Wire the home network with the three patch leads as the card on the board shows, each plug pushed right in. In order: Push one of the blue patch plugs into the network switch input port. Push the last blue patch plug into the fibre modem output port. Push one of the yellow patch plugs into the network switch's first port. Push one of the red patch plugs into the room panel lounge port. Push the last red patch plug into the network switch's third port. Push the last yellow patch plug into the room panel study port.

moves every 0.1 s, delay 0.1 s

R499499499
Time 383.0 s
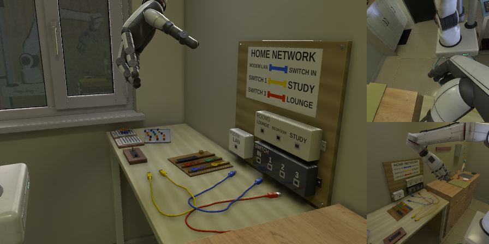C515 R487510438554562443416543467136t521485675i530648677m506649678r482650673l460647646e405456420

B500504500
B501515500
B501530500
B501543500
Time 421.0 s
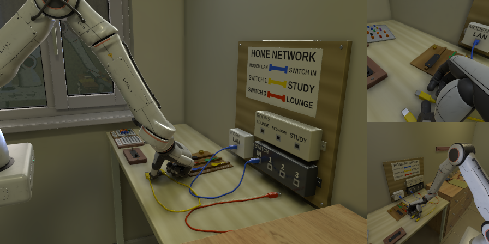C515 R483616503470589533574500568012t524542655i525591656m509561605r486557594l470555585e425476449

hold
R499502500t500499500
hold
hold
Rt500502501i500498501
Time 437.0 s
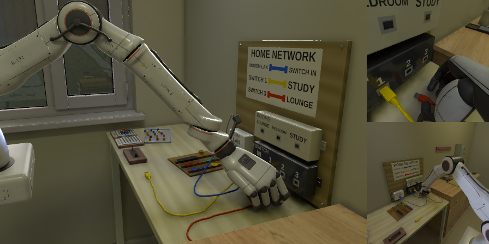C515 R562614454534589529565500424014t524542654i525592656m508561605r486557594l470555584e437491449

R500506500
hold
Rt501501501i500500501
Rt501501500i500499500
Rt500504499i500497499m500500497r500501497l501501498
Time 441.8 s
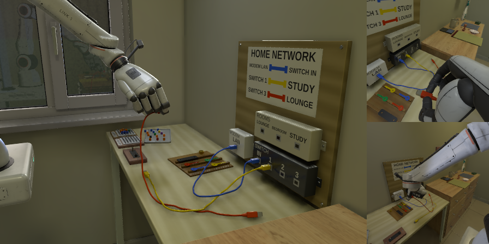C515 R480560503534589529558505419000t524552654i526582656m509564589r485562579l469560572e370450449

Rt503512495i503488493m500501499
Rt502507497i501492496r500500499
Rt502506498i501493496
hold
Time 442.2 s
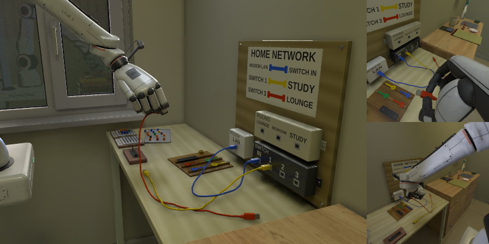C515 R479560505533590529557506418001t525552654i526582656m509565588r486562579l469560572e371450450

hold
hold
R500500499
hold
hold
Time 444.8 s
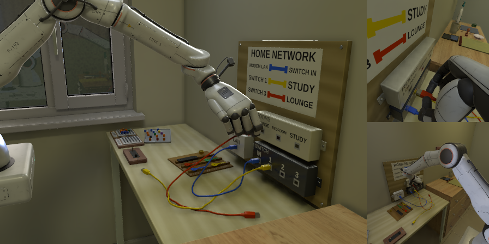C515 R552572482539590518541501409000t526551654i526582656m509564589r486562580l469559572e421476464

R500499500500500499500t501506498i501493497
R500499500
R501499501
R505498503t501507497
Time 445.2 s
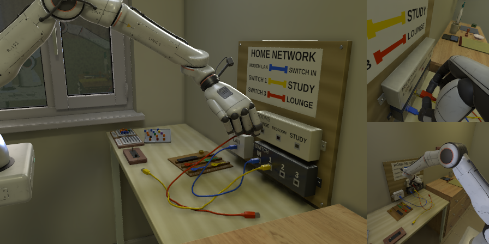C515 R552572482540590518541500409001t525551654i526582656m509565588r486561579l469559572e421475464

R508497504
R506498503
R504499501
R503499500
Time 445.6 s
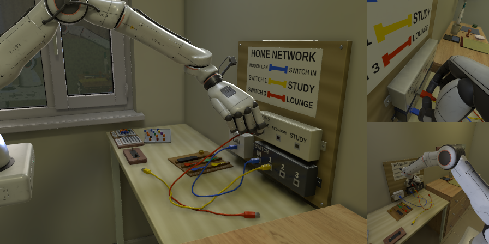C515 R555572484540590518541500409001t525551654i526582656m509565588r486561579l469559572e423478465

R503498501
R503499501
R502499501
R501499500i501493496m500499501
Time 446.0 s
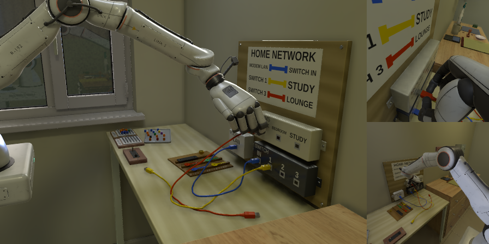C515 R557572484540590518541500409001t526551654i526582656m509565588r486561579l469559572e424479466

hold
hold
hold
hold
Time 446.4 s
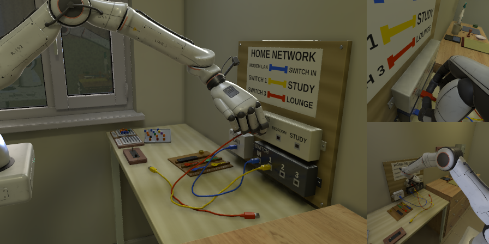C515 R557572484540590518541500409001t526551654i526582656m509564589r486561579l469559572e424479466

hold
R498498500
hold
hold
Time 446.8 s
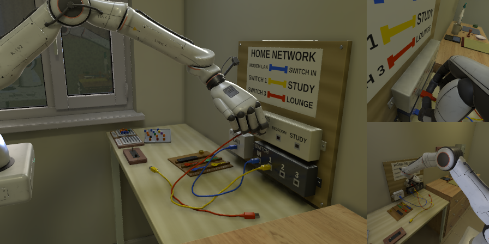C515 R557572484540590518541500409001t526551654i526583656m509564589r486561579l469559572e424479466

R499499500i502492496
Ri501493496
hold
R500498500500501500500t501508496i502491495
R502498500500503500500t500507497i501492496m500501499
R503499501500504500500
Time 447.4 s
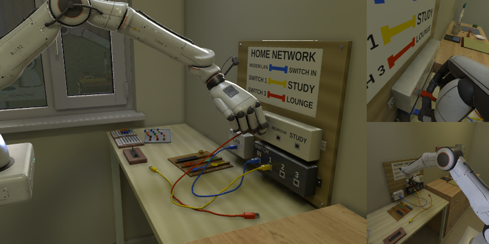C515 R557572484540590518540500408001t526551654i526583656m509564589r486561579l469559572e424480466

R504499502500504500500t501509496i502490495
R504498502500503500500t502511495i502489494
R505498502500502499500t502512495i502487494m500499501
R506498502500502499500t503514494i503486493
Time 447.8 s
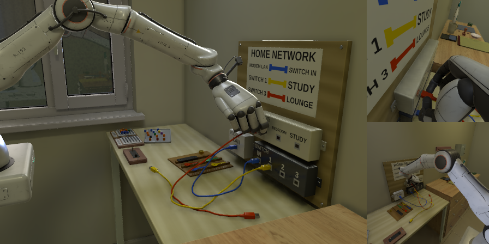C515 R558572485541590515535500406001t525552654i526583656m509565588r486561579l469559572e426482467

R506498503t503515493i503484491
R506498504500501500500
R507497504
R507498504500500500500t503515493i503484492
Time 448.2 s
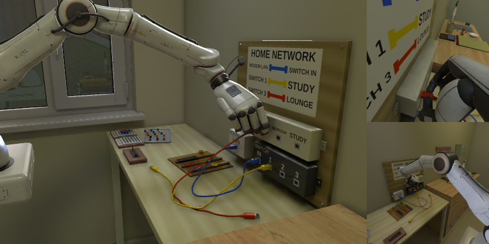C515 R560572485542590514532500405000t523552654i525583656m509564589r486561579l469559572e428485468

hold
hold
R504498503
hold
R502498502500497500500
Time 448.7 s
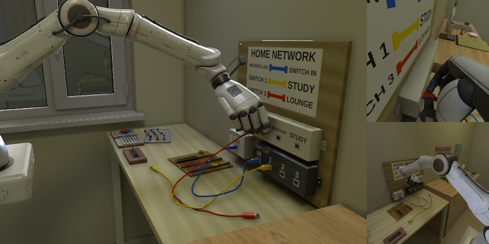C515 R561572485542590514531500405000t521552653i525583656m509564589r486561579l469559572e428486469

R500498501500495500500
R499498500500494500500
R498498500500495500500
hold
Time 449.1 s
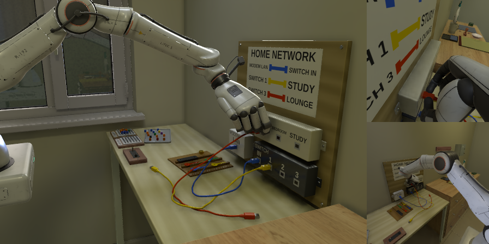C515 R560572485541590516536500407000t521552654i525583656m509564589r486561579l469559572e427484467

hold
Rt503512495i502488494
R499497501t501504498i501496498
Rt500499500i500501500
R498496500t500498500i500501500
R493491498t500498500i500501500
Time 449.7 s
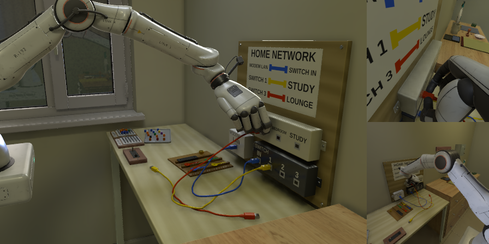C515 R560572485541590517538501408001t522552654i525585657m509564589r486561579l469559572e426483467

R488487495t500497500i500501499
R484486488500501500500t500494500i499505499m500499502r500499502l500499502
R482490480500503500500t501493501m500499508l501496504
R481497470500506500500t502495500m500499508r500497508l500499506
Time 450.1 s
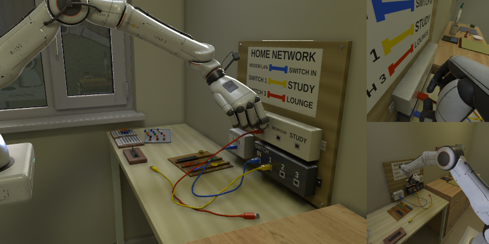C515 R556567483541590517538500407006t522548654i525587656m509563590r486561580l469559572e422477465

R480506464500508501500t502497500m500500509r500498505l502497506
R482514461500509501500i500501500m500500508r500498509l501499507
R484520461500509500500m500500506r500499507l501499506
R487526463500510500500r500499506
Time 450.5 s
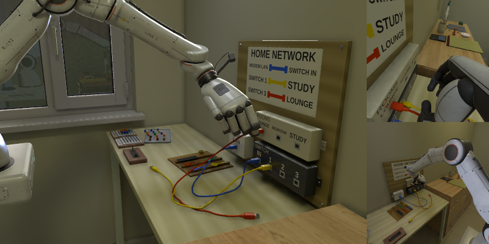C515 R548569468543590513528501404013t524542654i525591656m509562601r486558588l470555580e418472460

R488530465500510501500m499500502
R490533468500510501500l500500501
R490535469499510500500m500500501
R491537471499510500500
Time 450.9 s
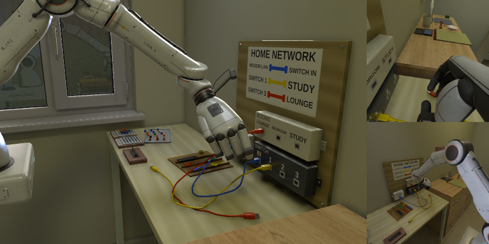C515 R543582453544590508514502401013t524542654i525592656m509562605r486557594l470555584e421473457

R491536472499510499500
R491536472499510499500l501500500
R492535473499509499500
R493529478499507500500
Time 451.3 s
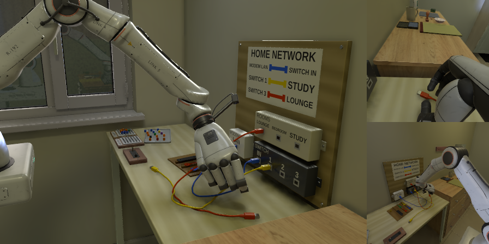C515 R540599440545589500499501400013t524542654i525592656m509562605r486557594l470555584e428480456

R494522483499506500500
R497511491
R498503497
hold
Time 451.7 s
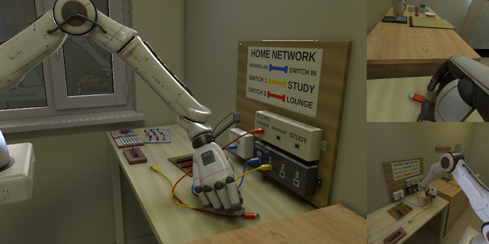C515 R538609432545589496491500400013t524542654i525592656m509562605r486557594l470555584e432485454

R499499500
hold
hold
R505502499500499500500
